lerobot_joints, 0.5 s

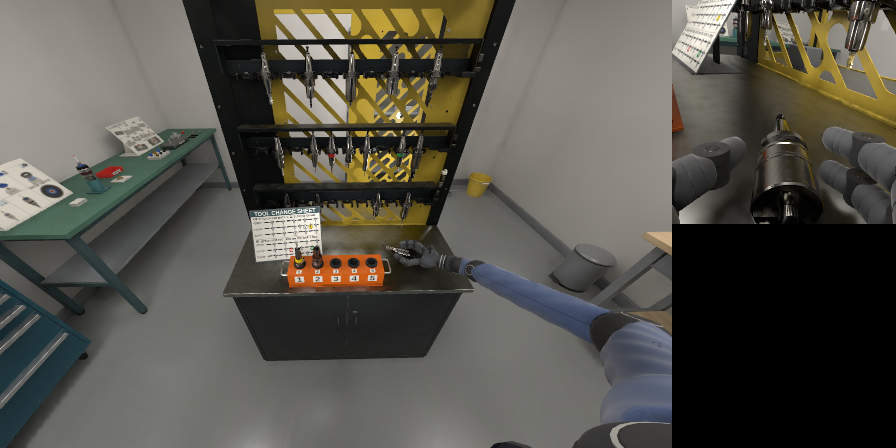R joints 33 55 -58 68 -6 40 138, 901 -447 33, 64 74 -19, 76 -64 6, 62, tips 0 -43 177, 15 41 178, -15 41 178. Torso joints 867. Base. Camera 142 -21 845, 78 -10 -62, -13 -99 -1
{"j1.pos": 33.5, "j2.pos": 55.3, "j3.pos": -58.3, "j4.pos": 68.0, "j5.pos": -5.9, "j6.pos": 40.3, "j7.pos": 138.4, "grip.pos": 41, "thumb_x.pos": 0.0, "thumb_y.pos": -43.0, "thumb_z.pos": 176.9, "index_x.pos": 15.2, "index_y.pos": 41.5, "index_z.pos": 178.1, "middle_x.pos": -15.2, "middle_y.pos": 41.5, "middle_z.pos": 178.1, "t1.pos": 867.2, "forward.pos": 0.0, "left.pos": 0.0, "turn_left.pos": 0.0}

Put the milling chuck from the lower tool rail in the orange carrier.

{"j1.pos": 33.2, "j2.pos": 55.2, "j3.pos": -58.1, "j4.pos": 67.8, "j5.pos": -5.7, "j6.pos": 40.7, "j7.pos": 138.4, "grip.pos": 41, "thumb_x.pos": 0.0, "thumb_y.pos": -42.2, "thumb_z.pos": 176.8, "index_x.pos": 15.2, "index_y.pos": 41.4, "index_z.pos": 178.1, "middle_x.pos": -15.2, "middle_y.pos": 41.3, "middle_z.pos": 178.1, "t1.pos": 867.1, "forward.pos": 0.0, "left.pos": 0.1, "turn_left.pos": 0.0}
